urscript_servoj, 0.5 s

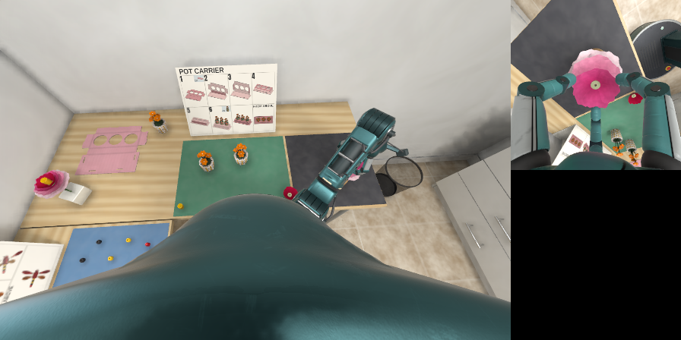R joints 42 32 100 -11 -92 -167, 436 -350 183, 1 0 -100, -50 86 0, 69, tips 0 -43 152, 37 21 152, -37 21 152. Torso joints 685. Base. Camera 93 -1 778, 45 0 -89, -1 -100 0
servoj([0.7368, 0.5560, 1.7386, -0.1889, -1.6127, -2.9085])
rq_move(136)
set_thumb([0.000, -0.043, 0.152])
set_index([0.037, 0.021, 0.152])
set_middle([-0.037, 0.021, 0.152])
set_torso([0.685])
set_base([0.000, 0.000, 0.0000])

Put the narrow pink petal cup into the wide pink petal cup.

servoj([0.7363, 0.5283, 1.7168, -0.1901, -1.5621, -2.8987])
rq_move(162)
set_thumb([0.000, -0.042, 0.152])
set_index([0.035, 0.019, 0.152])
set_middle([-0.035, 0.019, 0.152])
set_base([0.000, 0.000, -0.0003])
